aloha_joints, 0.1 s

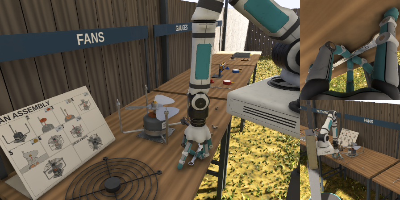R joints -48 40 138 -6 2 -153, 269 235 0, 0 0 -100, -89 -46 0, 11, tips 0 -13 132, 106 -34 135, 8 12 132, -8 11 132, -107 -35 134. Torso joints 791. Base. Camera -227 779 526, 78 -51 -35, -57 -82 -6
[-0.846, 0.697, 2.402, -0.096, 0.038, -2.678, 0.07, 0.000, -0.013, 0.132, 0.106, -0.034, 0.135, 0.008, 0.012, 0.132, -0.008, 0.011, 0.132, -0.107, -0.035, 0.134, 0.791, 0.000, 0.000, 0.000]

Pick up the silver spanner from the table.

[-0.847, 0.687, 2.410, -0.016, 0.043, -2.756, 0.00, 0.000, -0.011, 0.130, 0.103, -0.033, 0.138, 0.007, 0.009, 0.131, -0.007, 0.010, 0.130, -0.102, -0.033, 0.138, 0.791, 0.000, 0.000, 0.000]
